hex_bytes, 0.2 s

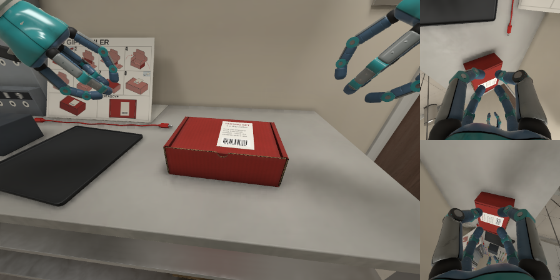R 231 57 261, -29 88 37, -76 1 -64, 40, tips 0 -26 123, 27 0 123, 0 27 123, -27 0 123. L -198 71 310, 48 79 39, -53 -10 84, 28, tips 0 21 123, 21 0 123, 0 -21 123, -21 0 123. Base. Head 6 32. Camera 1058, 0 52 85, 100 0 0

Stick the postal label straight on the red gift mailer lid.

done
